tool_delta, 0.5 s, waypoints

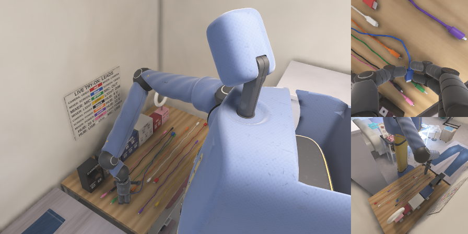R -216 1205 851, -1 97 25, -2 25 -97, 9, tips 0 -18 158, 15 10 160, -15 17 160. Base. Camera 1234, 3 61 79, 100 -4 0

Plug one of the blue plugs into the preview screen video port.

R500499495500500500491t500504499i500496498m500497499 B500500500
